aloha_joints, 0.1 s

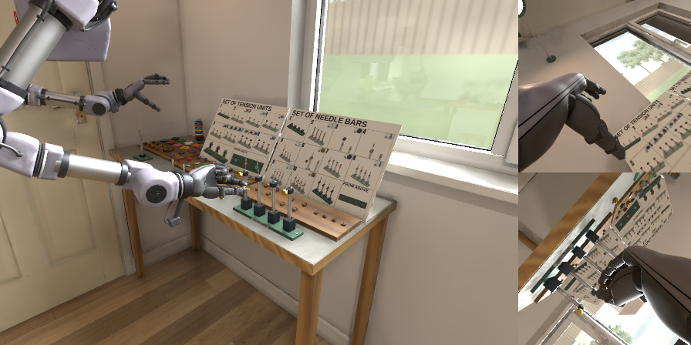R joints -45 9 113 11 14 -99, 311 -348 119, 83 -56 -6, 54 82 -16, 8, tips 15 36 124, 22 59 124, 5 59 125, -12 43 56, -28 40 51. L joints -58 15 135 0 29 -1, 289 258 299, 92 -14 -37, -34 20 -92, 96, tips 15 12 123, 26 -105 124, 5 -106 125, -16 -106 122, -40 -102 103. Torso joints 621. Base. Camera -29 -967 434, 50 79 -35, 85 -53 1
[-1.005, 0.253, 2.355, 0.007, 0.497, -0.009, 1.00, 0.015, 0.012, 0.123, 0.026, -0.105, 0.124, 0.005, -0.106, 0.125, -0.016, -0.106, 0.122, -0.040, -0.102, 0.103, -0.792, 0.158, 1.972, 0.188, 0.249, -1.725, 0.08, 0.015, 0.036, 0.124, 0.022, 0.059, 0.124, 0.005, 0.059, 0.125, -0.012, 0.043, 0.056, -0.028, 0.040, 0.051, 0.621, 0.000, 0.000, 0.000]

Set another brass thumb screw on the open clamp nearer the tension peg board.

[-1.003, 0.249, 2.353, -0.003, 0.498, 0.000, 1.00, 0.015, 0.012, 0.123, 0.026, -0.105, 0.124, 0.005, -0.106, 0.125, -0.016, -0.106, 0.122, -0.040, -0.102, 0.103, -0.804, 0.305, 1.890, -0.246, 0.297, -1.437, 0.00, 0.016, 0.046, 0.122, 0.022, 0.055, 0.123, 0.005, 0.055, 0.123, -0.012, 0.043, 0.056, -0.027, 0.040, 0.051, 0.621, 0.000, 0.000, 0.000]
